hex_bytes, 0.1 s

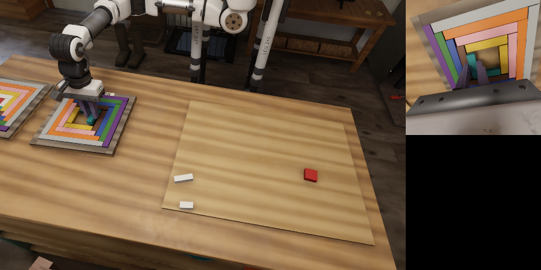R -324 591 526, 0 100 -10, -99 1 12, 16. Base. Camera 641, 5 79 61, 100 -6 0

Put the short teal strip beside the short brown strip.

7F87FE81B7FD7D47FFEC1800800800
